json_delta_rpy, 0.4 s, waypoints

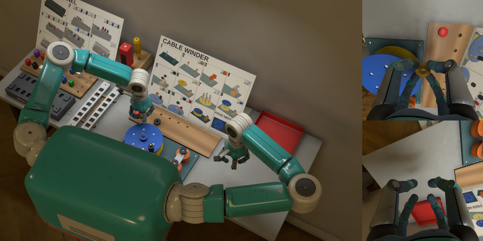R 332 -319 185, 0 -1 -100, 95 30 -1, 30, tips 0 -22 123, 22 0 123, 0 22 123, -22 0 123. L 443 90 99, 0 0 -100, 77 64 0, 21, tips 0 18 122, 17 0 122, 0 -17 122, -18 0 122. Base. Camera -544 -460 1675, 53 21 -82, 37 -93 1

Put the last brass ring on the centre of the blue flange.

{"right": {"position": {"x": -0.3, "y": -0.2, "z": 0.1}, "rotation": {"roll": 0.2, "pitch": 0.3, "yaw": -0.1}, "index": {"index_x": -0.3, "index_y": 0.0, "index_z": -0.3}, "middle": {"middle_x": 0.0, "middle_y": 0.2, "middle_z": 0.1}, "ring": {"ring_x": 0.0, "ring_y": 0.0, "ring_z": -0.2}}, "left": {"position": {"x": -68.4, "y": -35.4, "z": 40.1}, "rotation": {"roll": 0.0, "pitch": 0.3, "yaw": 11.1}, "grip": 0.06, "thumb": {"thumb_x": 0.0, "thumb_y": -7.4, "thumb_z": -3.4}, "index": {"index_x": -10.7, "index_y": 0.0, "index_z": -5.0}, "middle": {"middle_x": 0.0, "middle_y": 11.8, "middle_z": -5.5}, "ring": {"ring_x": 11.4, "ring_y": 0.0, "ring_z": -5.0}}}
